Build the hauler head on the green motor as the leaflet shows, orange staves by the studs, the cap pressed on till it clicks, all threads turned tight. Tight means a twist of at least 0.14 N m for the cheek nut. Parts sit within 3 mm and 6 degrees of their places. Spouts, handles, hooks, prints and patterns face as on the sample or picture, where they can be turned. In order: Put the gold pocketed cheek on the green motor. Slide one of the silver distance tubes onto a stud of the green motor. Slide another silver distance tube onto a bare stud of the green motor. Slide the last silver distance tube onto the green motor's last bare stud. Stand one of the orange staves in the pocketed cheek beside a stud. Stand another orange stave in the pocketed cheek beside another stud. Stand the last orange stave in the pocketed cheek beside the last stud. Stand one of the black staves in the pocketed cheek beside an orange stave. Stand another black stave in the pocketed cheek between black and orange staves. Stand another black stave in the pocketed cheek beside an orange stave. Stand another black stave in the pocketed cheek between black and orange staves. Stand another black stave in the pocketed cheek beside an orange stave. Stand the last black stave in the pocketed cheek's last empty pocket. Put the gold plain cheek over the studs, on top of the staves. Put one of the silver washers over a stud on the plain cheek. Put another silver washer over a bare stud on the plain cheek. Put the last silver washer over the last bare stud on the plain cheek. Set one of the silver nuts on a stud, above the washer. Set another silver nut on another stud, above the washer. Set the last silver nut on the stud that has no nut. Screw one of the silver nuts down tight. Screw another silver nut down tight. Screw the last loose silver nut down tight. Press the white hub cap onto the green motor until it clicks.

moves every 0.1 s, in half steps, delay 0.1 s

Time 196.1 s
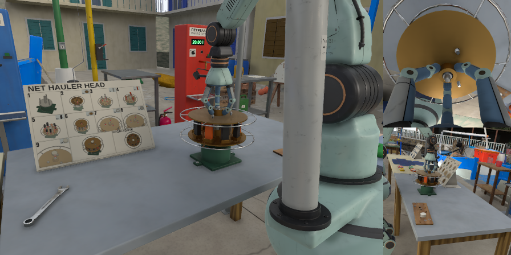C518 R523548461502600503588497547035t500475646i522513647m478514646e558429404

Rt500495500i505503500m496502500
hold
hold
hold
R500488500
R500472500
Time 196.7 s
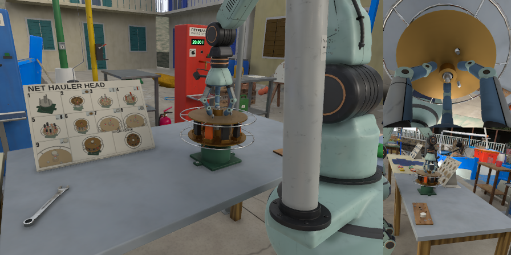C518 R523548461502600503588497547047t500469646i528516647m473516646e558429405

R500450500
R500436500
R500456500
R500486500
R500500500
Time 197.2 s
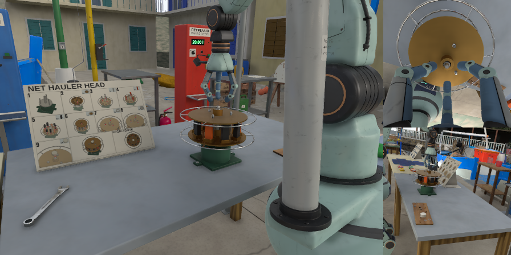C518 R523536460501600503588497547047t500469646i528516647m473516646e562427399

hold
Rt500500501
Rt500493503i506503502m494503502
Rt500479505i520511504m480511505
Rt500463502i532518502m466520502
Rt500461498i534520498m464521498
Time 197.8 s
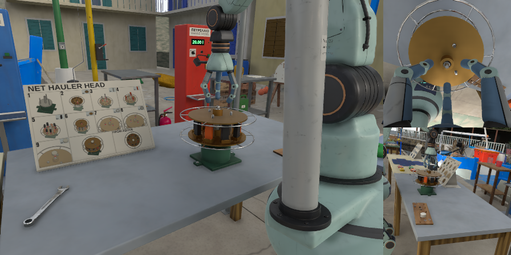C518 R523536460502600503588497547074t500455651i539522650m461522650e562427399

Rt500471496i526515496m474515496
Rt500485496m486508496
Rt500493498
hold
hold
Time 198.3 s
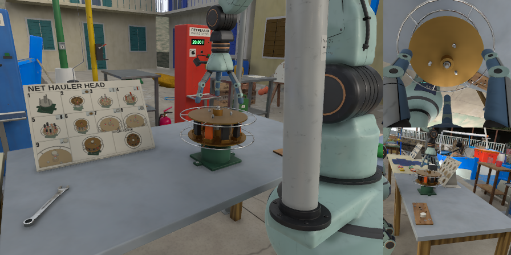C518 R523536460502600503588497547142t500418647i570541647m429541647e562427399

hold
R500490500t500513500i490494499m510494500
R503478501
R507472501t500511500i491495499m510494500
R512472502t500507500i491495500m509495500
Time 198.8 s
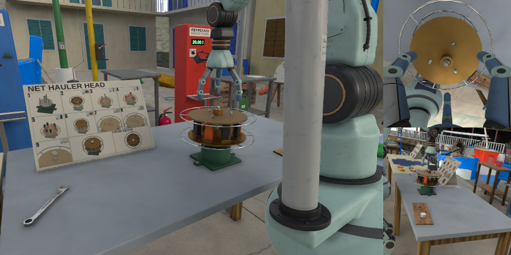C518 R524533461502600503588497547126t500429647i561535647m438536647e563426397

R522472501t500506500i490494500m510494500
R536476504t500505500i490494500m510494500
R563486506t500506500i490494500m509494500
R586498507t500507500i490494500m510494500
R596510507t500508500i490494500m510494500
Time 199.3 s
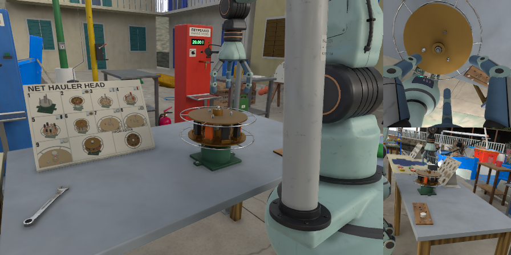C518 R535528462501600503588498547099t500438647i547527647m452528647e567425392

R601520508498500501500t500508500i490494497m510494498
R602524509t500508500i490494492m510494493
R600524510t500509500i490494489m510494490
R599528508t500508500i490494489m511494488
R599534508499500498500t500511494i490495493m510495492
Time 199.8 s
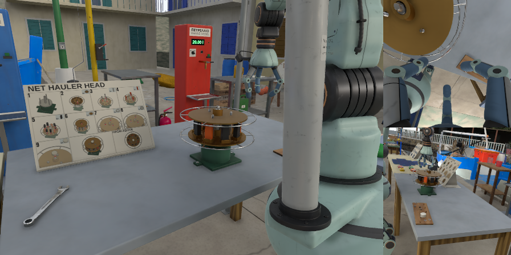C518 R562533464500600502588499547065t500452647i531518638m468518639e569424390

R597542509t500512490i490495497m509495496
R590552508t500512488i492495499m508495499
R583564506499500498500t500512491i495497499m505497499
R572572507t500509495i495497500m505497500
R561582505t500507498i496498500m505497500
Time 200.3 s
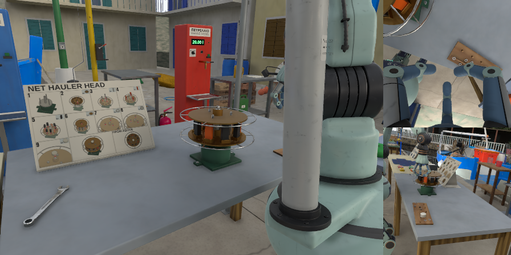C518 R587547467500600501588500547034t500470634i519511633m480511633e572427402

R551592502t500505499m504498500
R538598503500502500500t500505500
R525596503t500502499
R515586500t500505498i494497496m506497496
R508566499t500505500i499500500m500500499
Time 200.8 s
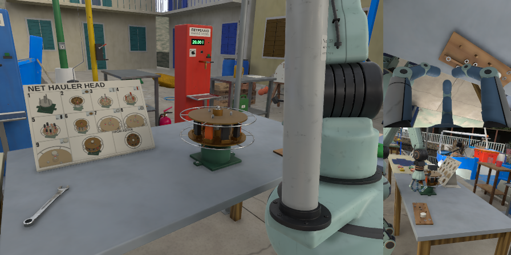C518 R598573468500600500589500546024t500477632i516509633m484509633e580436424

R502544499t500504498i494497496m506497496
R500528500t500502501i503501502m497501502
R500514500500500500500
hold
hold
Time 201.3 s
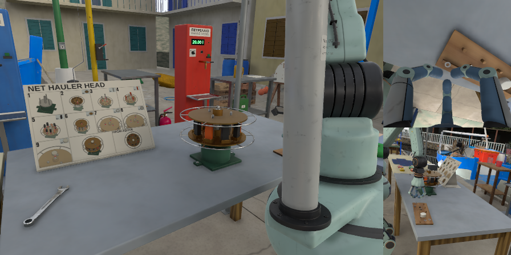C518 R599582468500600500589500546019t500482632i515508632m485508632e583442433

hold
hold
R500516500
R501530502
R501528502
R501518502
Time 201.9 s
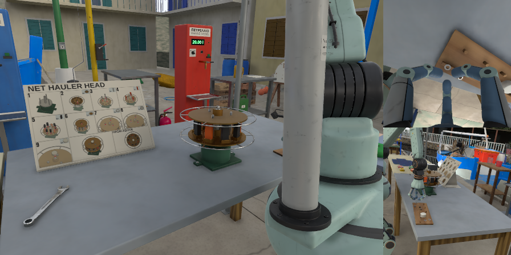C518 R599586468500600500589500546020t500482632i516509633m484509633e583444435

R500510500
hold
R500500500
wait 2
R500502500
R500506500
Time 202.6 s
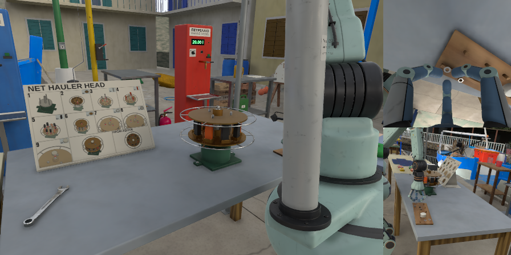C518 R599588468500600500589500546020t500482632i516509633m484509633e584446437

R500508500
R500506500
R500508500
R500510500
R500510500
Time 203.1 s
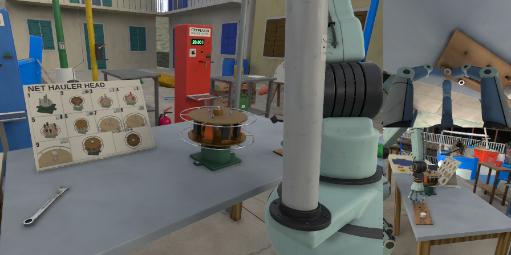C518 R599590468500600500589500546020t500482632i516509633m484509633e584447439

R500510500
R500510500
R500510500
R500510500
R500510500
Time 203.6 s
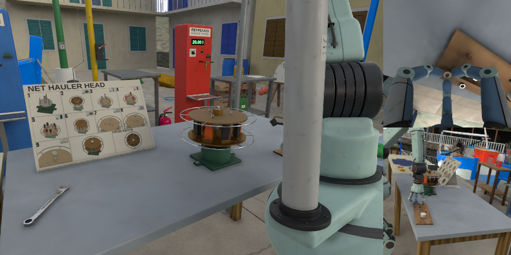C518 R599593468500600500589500546020t500482632i516509633m484509633e585449441

R500498500t500499501
hold
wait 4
R500502500
Rt500505500i495498500m505498500
hold
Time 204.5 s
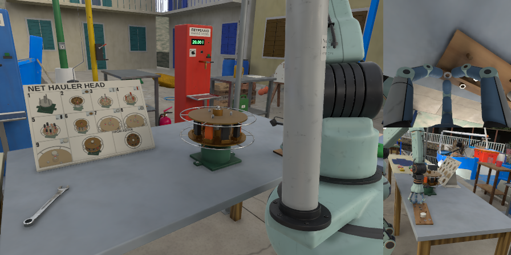C518 R599593468500600500589500546020t500482632i516509633m484509633e585449441

Ri495497500m505498500
Rt500504501i499499500m505497500
Ri500500499m504497500
Rt500499500i498499498m501499499
Rt500501498i494497496m503498496
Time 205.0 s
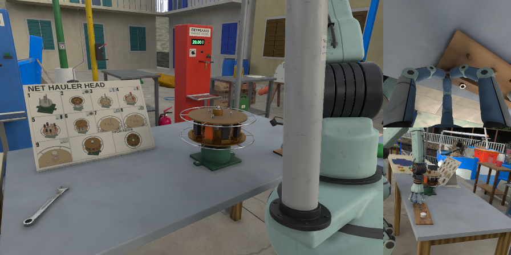C518 R599592468500600500589500546010t500488633i513507633m490506634e585449441

Ri493496496m504498496
Ri494497497
Rm504499498
hold
hold
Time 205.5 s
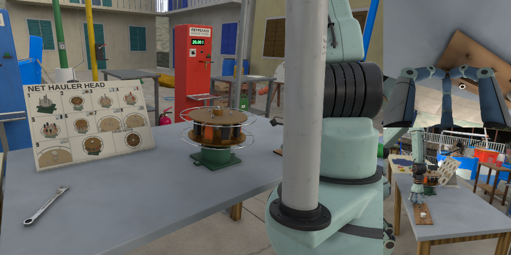C518 R599593468500600500589500546010t500487632i512506633m490505632e585449441

R500488500
R500472500500498500500
R500452500500494500500i496498499m503500499
R497436499500492500500i496498498m503500498
R494416500500488500500
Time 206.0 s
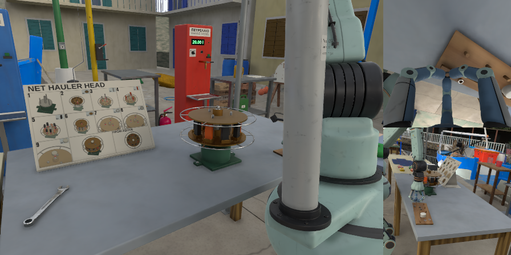C518 R599587468500600500588500548010t500487632i512506633m489505633e584445437

R487402499498486501500m504500498
R480398498498486501500
R471400499500486500500t500502498i495497497m505499497
R458404498500486500500
R444412495498486501500
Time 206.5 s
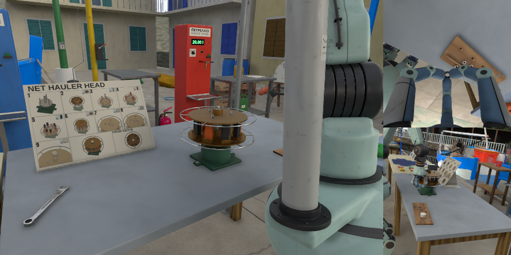C518 R594560468500600501581500559010t500487632i512506633m489506633e577431415

R429428495498486501500
R415446494498486501500
R403466491499486503500
R397486491499486503500
R394500490499484503500
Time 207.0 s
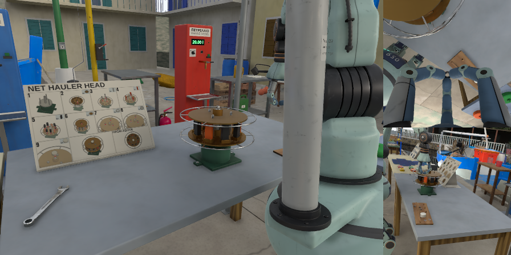C518 R574543465500600500572500569010t500487631i512506633m489506632e570426398

R392506491499484503500
R392510491501486502500
R397512491501486502500
R412516491499488503500
R432522494499492503500
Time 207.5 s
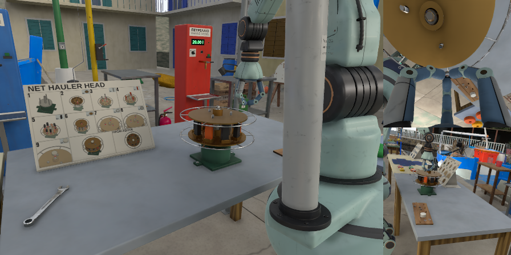C518 R545543462500600500562500579010t500487631i512506633m489506632e566426399

R462520497499494503500
R484512498
R496508500
R500506500
hold
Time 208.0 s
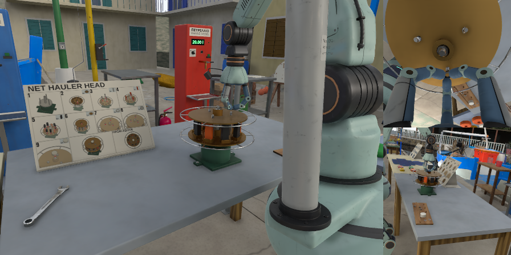C518 R535547461499600500558501581010t500487631i512506633m489506632e563428402

hold
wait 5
R500502500
R500508500
R500512500503500501500
R500510500
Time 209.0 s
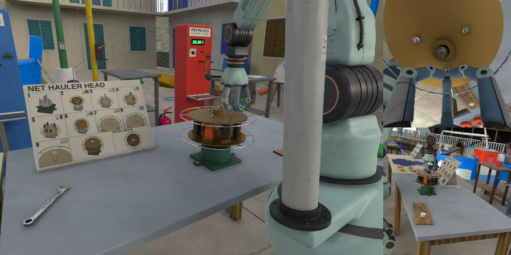C518 R535548461499600500558501581010t500487631i512506633m489506632e562428403

R499510498
R500510500
R500510500
R500512500
R500508500t500501500i498498499m503500499
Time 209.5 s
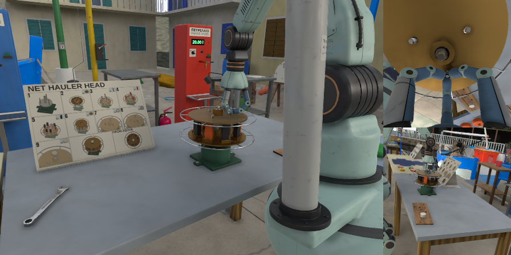C518 R535551461498600501558500581010t500487631i512506633m489506632e562428404

R500504500t500500501i499500500m501500500
Rt500498500i502501500m498501500
Rt500495500i504503500m496502500
Rt500494500i507504500m493504500
Ri505503499
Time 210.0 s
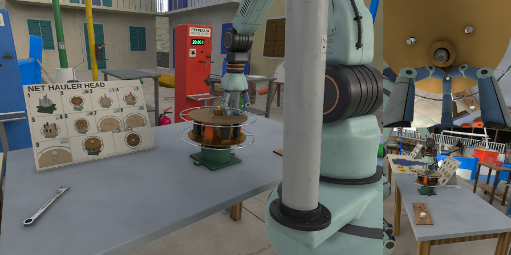C518 R535552461498600501558500581013t500485632i513507633m488506633e561429405

Ri502502500
Ri500501500
hold
Rt500499501
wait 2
R500486500
R500468500t500501499i499499499m501500499
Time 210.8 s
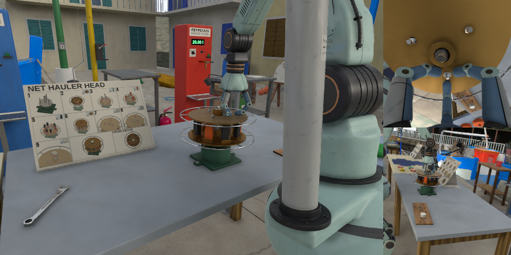C518 R535552461498600501558500581024t500480633i517510633m482510633e561429405

R505450502498496501500t500503498i496498498m504498498
R510440504498490501500t500501500i500499500m501500500
R522444510500490500500t500502499i498499499m502499499
R534454514499490498500t500503499i496498498m504498498
R554468525499488498500t500501500i499500500m501499500
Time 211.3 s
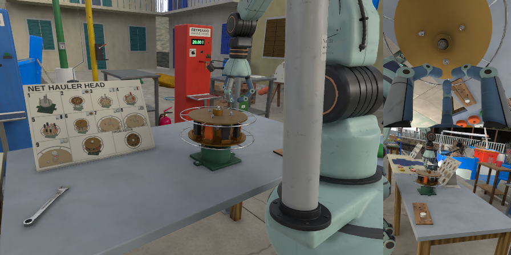C518 R538539462498600500554501584020t500482632i516509632m484509632e565426398

R572486533500488500500t500499501i501501501m499501501
R587508537500486500500i502501502m498501502
R595524540499484498500
R595536540501482497500
R595544540502482499500
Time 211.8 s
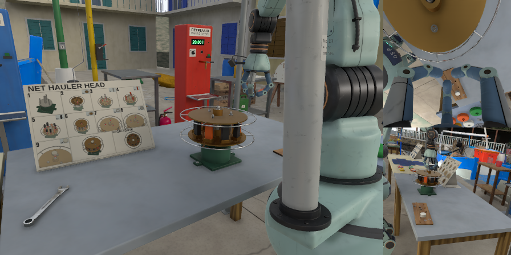C518 R558537471498600500542501591020t500482632i515509633m485509632e568427401

R595546540502484499500
R595546540501484497500t500498500i502501500m498501500
R594548538501482497500
R592546539501482497500t500501500i500500499m500500499
R592546539501484497500i499499500m501500500
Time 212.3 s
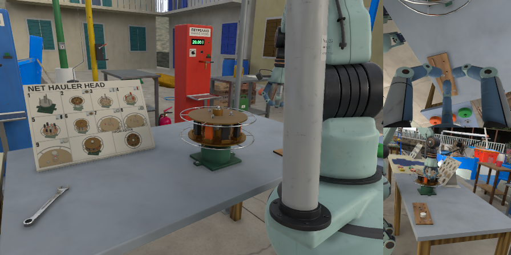C518 R584550483498600500527501596023t500480632i516510633m484509633e574432417

R592548539501484497500
R592548539501484497500
R592546539502482499500
R591546540502482499500
R592546539501484497500
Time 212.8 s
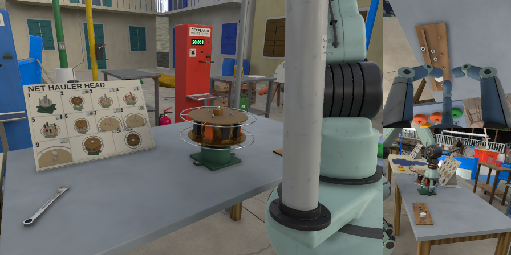C518 R610562494499600500511500599020t500482633i515509633m484509633e586443433

R594546538501484497500
R592548537501484497500
R585558536502484499500
R572564533502484499500
R551560522501486497500
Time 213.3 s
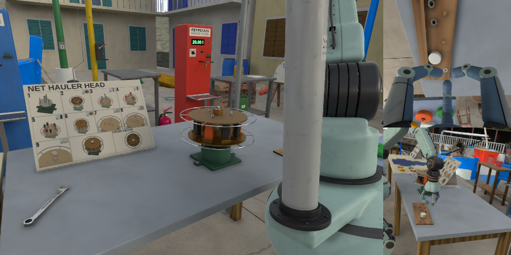C518 R635575505499600500495500600020t500482633i515509633m484509633e602459446

R527550513501490497500
R509536505
R501522502502498499500
R500512500500498500500
hold
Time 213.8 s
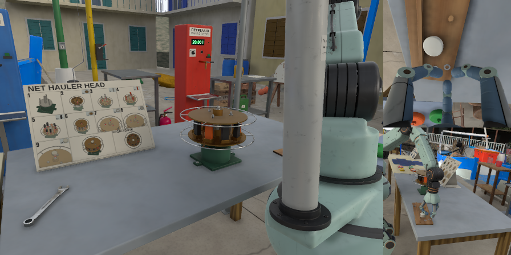C518 R642587508500600500487500599020t500482633i515509633m484509633e608469451

hold
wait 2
R500502500
R500506500
R500508500
R499510498
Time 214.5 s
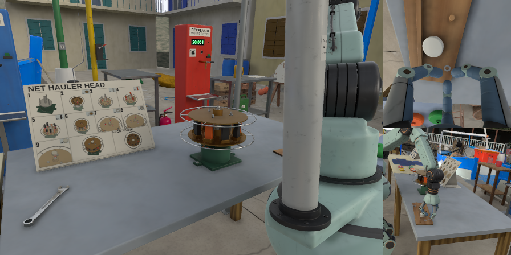C518 R642588508500600500487500599020t500482633i515509633m484509633e608470452

R499510498
R500510500
R500510500
R500510500
R500510500
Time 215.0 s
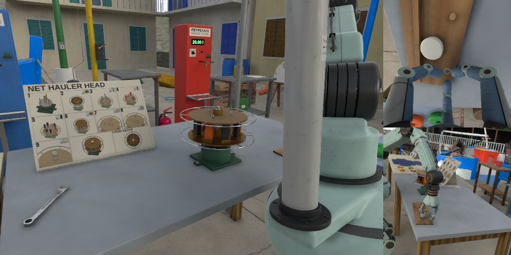C518 R642591508500600500486500599020t500482633i515509633m484509633e609472453

R500510500
R500510500
R500510500
R500510500
R500510500
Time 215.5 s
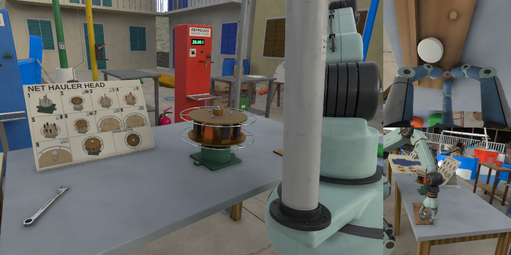C518 R642594508500600500486500599020t500482633i515509633m484509633e609473453

R500500500
hold
Ri500501500
hold
hold
hold
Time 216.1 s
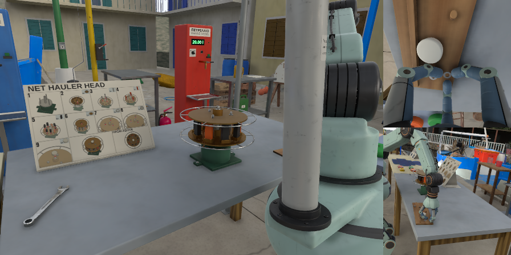C518 R642594508500600500487500599020t500482633i515509632m485509632e609474453

Rm500499500
R500502500t500505500i496497500m504497500
hold
Rm504498500
Rt500504500i496498500m504498500
Rt500504500i496498500m504498500
Rt500500499i499499499m501500499
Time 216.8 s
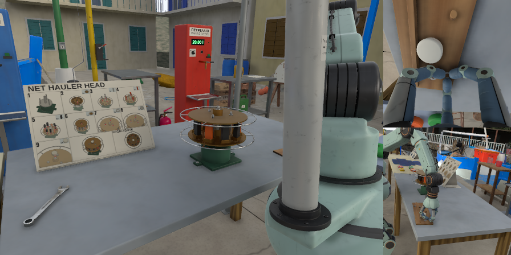C518 R642594508500600500486500599010t500488633i511507633m489507633e609474453

Rt500502498i496498497m504498497
Rt500502497i495497496m505497496
Rm504497497
hold
Rm504498497
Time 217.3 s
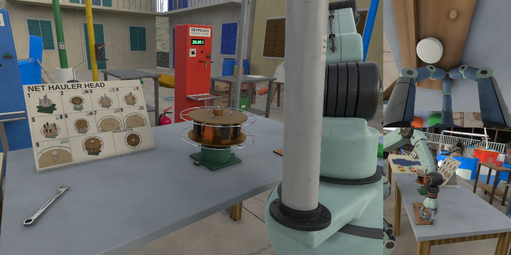C518 R642594508500600500487500599010t500487632i511506632m489506632e609474453

hold
hold
R500488500
R500472500
R497452499500502500500
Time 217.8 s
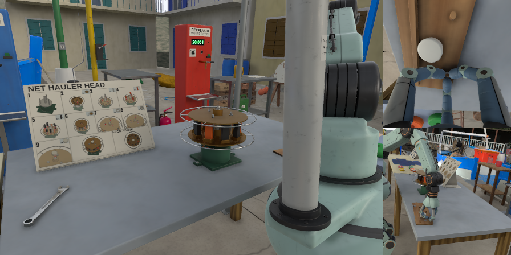C518 R642592508500600500487500599010t500487632i511506632m489506632e609473453

R490434498500504500500
R479418496500506500500
R466408491500508500500
R450410484500508500500
R436418481498508501500
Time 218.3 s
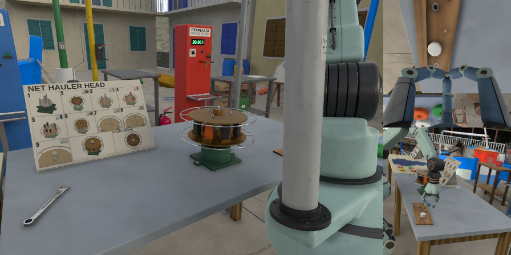C518 R636572506500600501492499600010t500487632i511506632m489506632e603460447

R422430481498508501500
R415440477500508500500
R409450475500508500500
R407460474498508501500
R402468474499508503500
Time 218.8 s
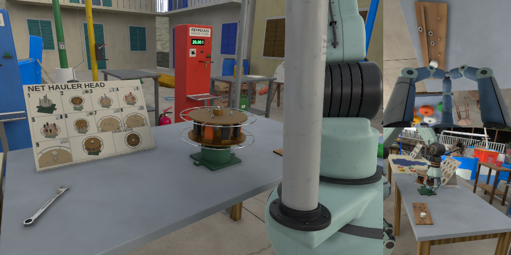C518 R614555499501600501500499600010t500487632i511506632m489506632e589444435

R401474472499508503500
R401478472498506501500
R401482472498506501500
R399484471499508503500
R399486471501508502500
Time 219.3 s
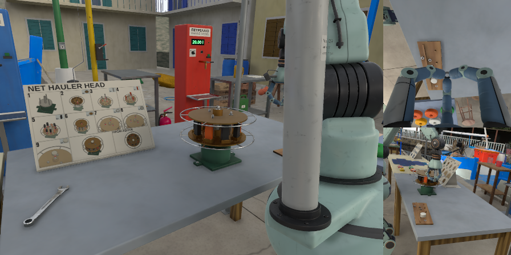C518 R586548491500600500507500600010t500487632i511506632m489506632e576435423

R400486473500508500500
R399484471498508501500
R399484471499508503500
R397484472501508502500
R400486473501508502500
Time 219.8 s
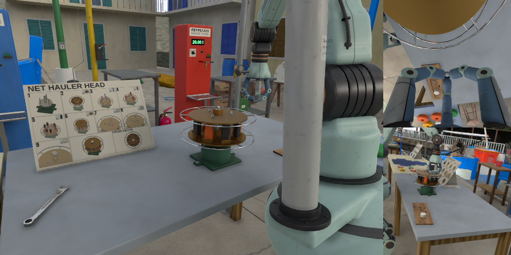C518 R559544483500600501514499599010t500487632i511506632m489506632e567431414

R400486473499508503500
R399486471498508501500
R397486472498508501500
R402492474501506502500
R409500475501506502500
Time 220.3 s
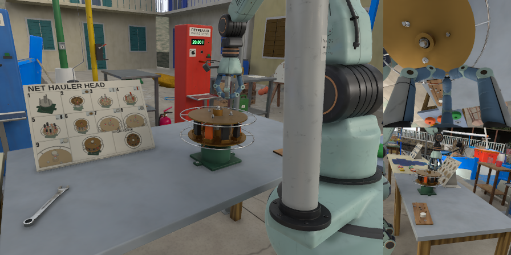C518 R530540475500600501522499598010t500487632i511506632m489506632e561430409

R434512482499506503500
R458522487
R478526494498502501500
R488526496500502500500
R495522498501502502500
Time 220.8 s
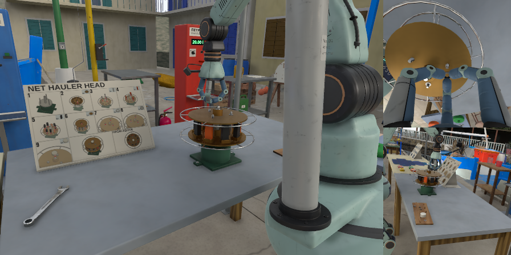C518 R517545471500600500526500597010t500487632i511506632m489506632e555432410

R499516498
hold
R501502502
hold
R500502500
hold
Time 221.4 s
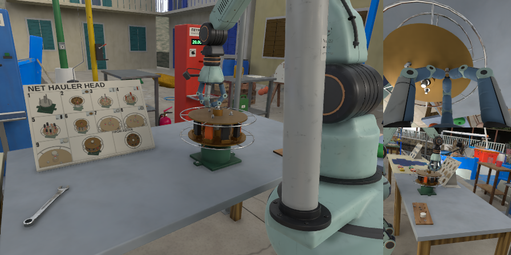C518 R516548470499600501526500596010t500487632i511506632m489506632e554433412

hold
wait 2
R500502500
R500506500
R500506500
R500508500
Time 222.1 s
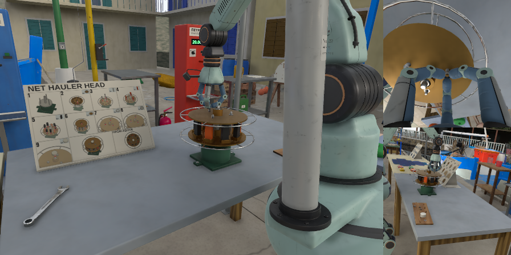C518 R516549470499600501526500596010t500487632i511506632m489506632e554433412

R500510500
R500510500
R499510498
R499510498
R500510500
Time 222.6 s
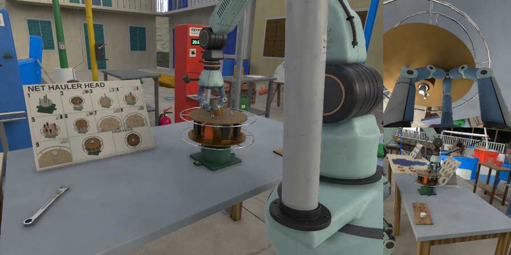C518 R516551470499600501526500596010t500487632i511506632m489506632e553434413

R500510500t500501500i497499498m502499499
Rt500500501i499500500m500499500
Rt500498500i502501500m498501500
Rt500495500i504502500m496502500
Rt500493500i506504500m495504500
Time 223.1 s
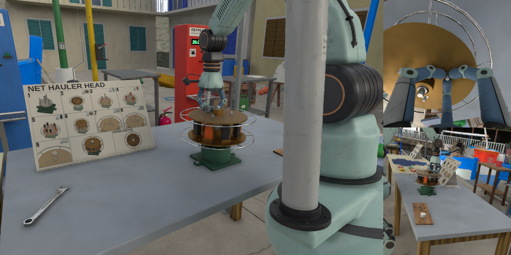C518 R516552470499600501526500596011t500487632i512507632m488506632e552434414

R500500500t500493500i505503500
Rt500494500
hold
Rt500500501
R500494500
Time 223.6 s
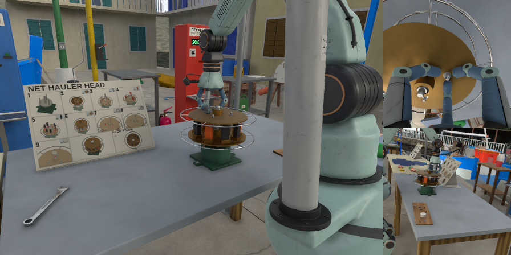C518 R516552470499600501526500596025t500478632i517510632m484510632e552434414

R500482500t500502500
R501464502t500490500i510506500m490506500
R505446502t500486505i517510510m482510510
R517438504t500484509
R531438507
